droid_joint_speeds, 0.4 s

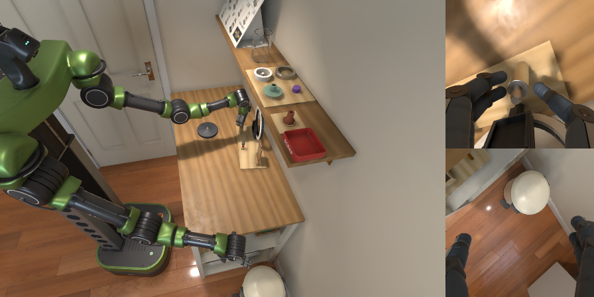R joints 6 39 51 8 -111 12, 691 -275 795, 30 -4 -95, 90 -31 29, 126, tips 0 -75 146, 12 74 147, -12 74 147. L joints 21 52 46 -24 -73 -134, 727 500 918, -4 -8 -100, 43 90 -9, 34, tips 0 26 145, 12 -25 147, -12 -25 147. Torso joints 595. Base. Camera 639 -552 1917, -2 64 -77, 100 5 1

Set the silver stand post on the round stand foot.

[0.00, 0.00, 0.00, 0.00, 0.00, 0.00, 0.00, 0.000, 0.000, 0.000, 0.000, 0.000, 0.000, 0.000, 0.000, 0.000, 0.00, -0.01, -0.05, -0.01, 0.05, 0.03, 0.86, 0.000, -0.015, 0.000, 0.000, 0.018, 0.000, 0.000, 0.018, 0.000, 0.000, 0.000, 0.000, 0.000]
